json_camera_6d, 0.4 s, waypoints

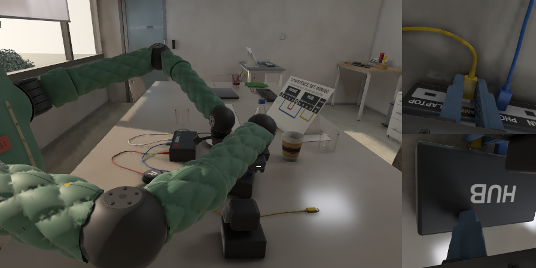R 163 130 918, -4 69 72, -6 -72 69, 0. L 67 146 974, -1 93 36, 27 -34 90, 15. Base. Camera 516, 1 -93 -36
{"right": {"position": [0.163, 0.130, 0.918], "rotation": [-0.997, 0.019, -0.072, -0.064, -0.723, 0.688], "gripper": 0.000}, "left": {"position": [0.067, 0.146, 0.974], "rotation": [-0.962, -0.110, 0.250, 0.273, -0.340, 0.900], "gripper": 0.015}, "base": [0.000, 0.000, 0.000]}

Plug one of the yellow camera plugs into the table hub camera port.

{"right": {"position": [0.162, 0.140, 0.922], "rotation": [-0.997, 0.014, -0.074, -0.062, -0.719, 0.693], "gripper": 0.000}, "left": {"position": [0.077, 0.147, 0.973], "rotation": [-0.962, -0.104, 0.252, 0.273, -0.339, 0.900], "gripper": 0.000}, "base": [0.000, 0.000, 0.000]}
